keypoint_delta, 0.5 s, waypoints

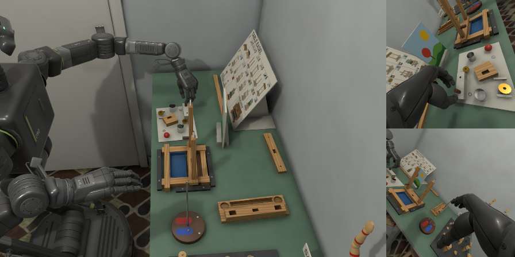R -200 708 479, 37 91 21, 79 -42 44, 96, tips 15 -12 123, 21 106 124, 4 106 125, -13 107 122, -28 104 102. L -37 944 1148, 1 100 0, -61 1 79, 24, tips 15 -27 125, 24 -66 125, 7 -66 125, -10 -40 66, -22 -39 60. Base. Camera 1021, 0 71 71, 100 0 0

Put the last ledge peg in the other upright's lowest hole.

R500500500500500500500500500 L501525498501500499496501506t500500499i500500500m500500500r500499499l500500500 B500500500
